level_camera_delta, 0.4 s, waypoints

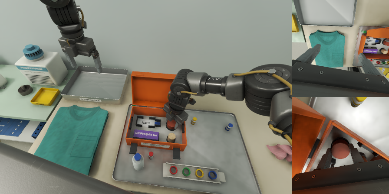R 136 645 367, 0 100 0, 62 0 -78, 49. L -242 366 466, 0 100 0, 95 0 -30, 110. Base. Camera 688, 0 77 64, 100 0 0

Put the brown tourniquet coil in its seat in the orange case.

R499507500500499499498 L500500500 B500500500
